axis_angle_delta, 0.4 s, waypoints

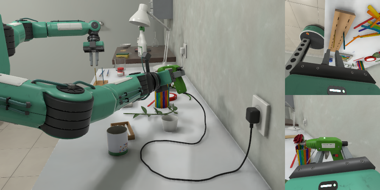R 734 241 182, 68 73 -3, 69 -63 37, 55. L 333 711 146, 3 -48 -88, 100 5 0, 17. Base. Camera 637 -801 438, -3 95 -30, 100 2 -4

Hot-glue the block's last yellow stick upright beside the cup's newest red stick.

right position: 0.0 0.0 0.0; rotation: 0.94 -0.33 -0.11 0.1
left position: 0.1 0.1 -1.6; rotation: 0.16 0.20 -0.97 0.5
base: 0.0 0.0 0.0
